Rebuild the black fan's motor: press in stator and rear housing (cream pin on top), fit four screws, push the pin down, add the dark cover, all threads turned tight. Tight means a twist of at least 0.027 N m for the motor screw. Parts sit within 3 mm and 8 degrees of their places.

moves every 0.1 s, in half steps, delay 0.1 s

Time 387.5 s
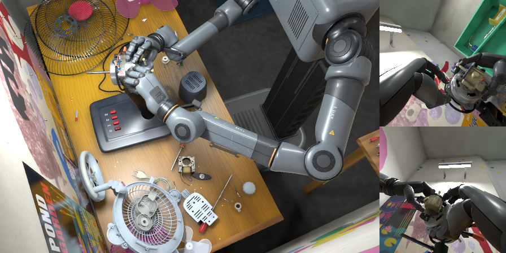C568 R472745393459502409486401504072t518506624i528595624m506593624r486543556e563774486 L471736377429553546532583453022t516480624i526427625m506456575r487460567e595725315

L505510496514498504500
L503510495514496504500i500499500
L501512498510496503500
L500510500505498503500
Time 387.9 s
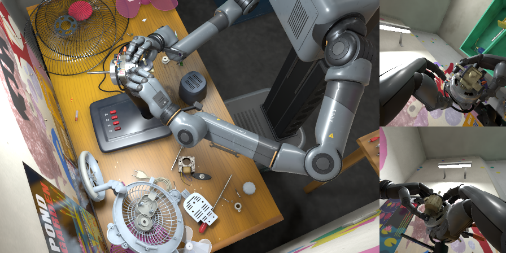C568 R472745393459502409486401504072t518506624i528595624m506593624r486543556e563774486 L472738376427547549530587461028t516484624i526423625m506456575r487460567e597731317

L495510501
L492510502
L493506503
hold
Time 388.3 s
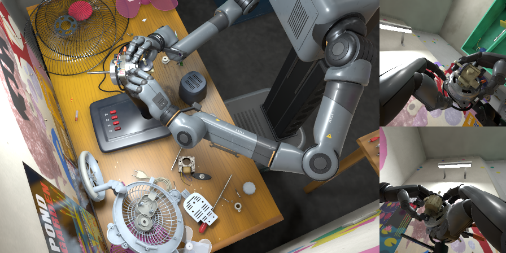C568 R472745393459502409486401504072t518506624i528595624m506593624r486543556e563774486 L471740377426546549530588463028t516484624i526423625m506456575r487460567e596733318

hold
hold
L498504499
L496506500
L494506499
